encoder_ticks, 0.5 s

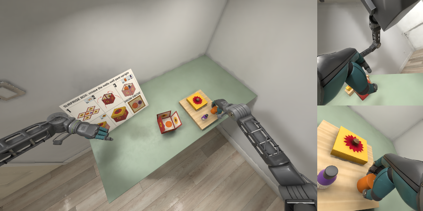R joints 10 52 -19 101 34 -57 17, 547 -402 59, 2 -15 -99, 99 10 0, 36, tips 15 22 124, 24 73 125, 6 73 125, -10 40 64. L joints 92 84 -123 109 -17 69 65, 325 257 183, -14 -60 -79, 14 77 -62, 20, tips 15 -23 124, 15 -72 126, 6 -43 74, -10 -41 66. Torso joints 469. Base. Head 0 62. Camera 224 0 734, 47 0 -88, 0 -100 0
2159,2645,1829,3200,2436,1395,2242,36,15,22,124,24,73,125,6,73,125,-10,40,64,3091,3007,652,3293,1858,2829,2792,20,15,-23,124,15,-72,126,6,-43,74,-10,-41,66,469,0,0,2048,2048,2754

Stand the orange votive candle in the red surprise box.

2170,2664,1844,3230,2459,1359,2245,20,16,37,121,23,63,123,6,64,123,-10,40,60,3091,3006,652,3293,1858,2829,2792,20,15,-23,125,15,-72,126,6,-43,74,-10,-41,66,469,0,0,2048,2050,2754
